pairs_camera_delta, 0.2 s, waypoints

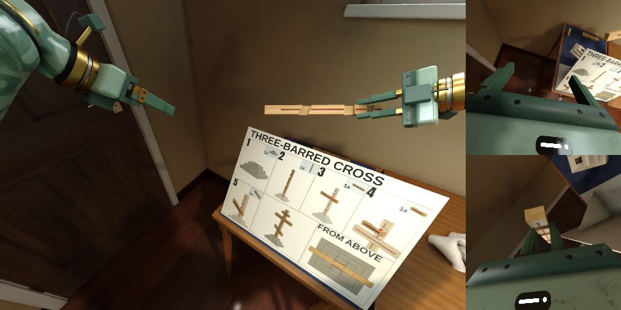R 329 -116 428, -63 1 77, -2 100 -4, 23. L -189 -115 389, 43 16 89, 84 30 -46, 110. Base. Camera 523, 0 -75 -66

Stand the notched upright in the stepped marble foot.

R: position x=-1 y=-1 z=+0 grip=-23 | L: position x=-1 y=+0 z=+1 rotation rx=+0.0 ry=+0.1 rz=-0.1 | base forward=+12 left=+41 turn_left=-5.1
